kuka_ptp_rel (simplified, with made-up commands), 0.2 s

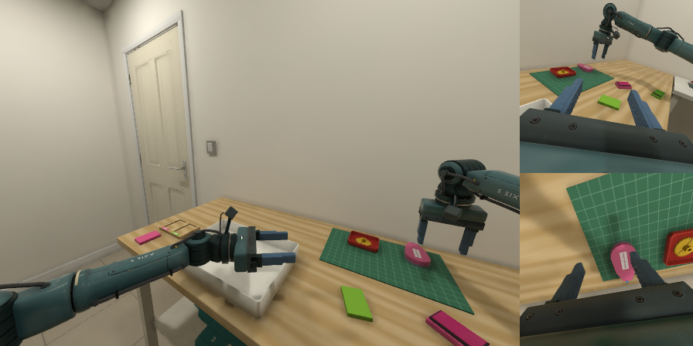R joints 119 65 -110 60 -86 96 -146, 488 -571 102, 8 -7 -99, 66 75 0, 74. L joints 82 23 -87 84 -6 35 -93, 489 -125 134, -8 -100 0, -100 8 -2, 74. Torso joints 266. Base. Camera 122 -12 390, 97 -13 -19, -13 -99 0

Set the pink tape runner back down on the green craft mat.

END
